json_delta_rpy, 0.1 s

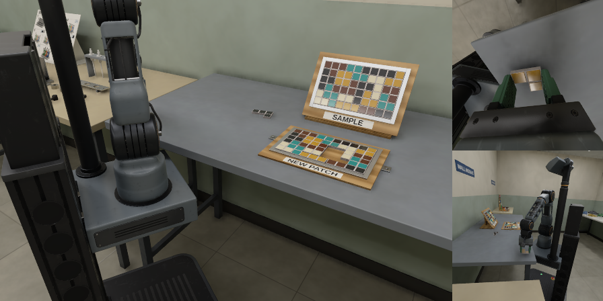R 118 327 34, 0 0 -100, 90 43 0, 48. Base. Camera -66 -810 500, 37 79 -50, 90 -43 -1

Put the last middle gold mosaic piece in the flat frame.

{"arm": {"position": {"x": 11.8, "y": -14.2, "z": 6.9}, "rotation": {"roll": 0.0, "pitch": 0.0, "yaw": 2.6}, "grip": 0.40}}
